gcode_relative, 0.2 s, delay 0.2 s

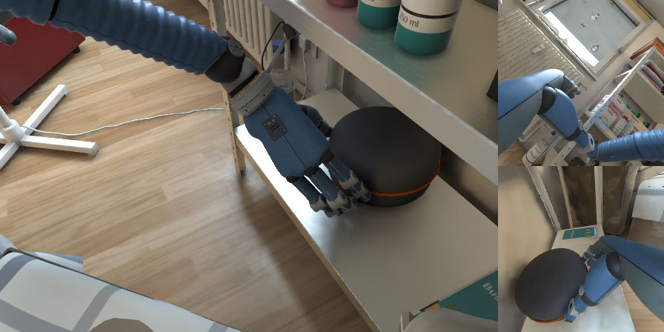R 582 -787 73, 42 -47 -77, -84 -52 -14, 147, tips 26 -12 198, 37 160 199, 7 161 200, -22 161 194. L 588 -163 379, -7 -99 12, -91 1 -42, 154, tips 26 17 196, 37 -167 199, 7 -168 200, -22 -169 194. Camera 16 -829 676, 62 27 -73, 31 -95 -9

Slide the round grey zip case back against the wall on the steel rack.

T1 G91 G1 X3.4 Y-9.7 Z-0.4 A-0.2 B0.3 C0.6 S145.0
T1 M100 (thumb) 0.1 1.1 -0.5
T2 G91 G1 X0.0 Y-0.2 Z0.0
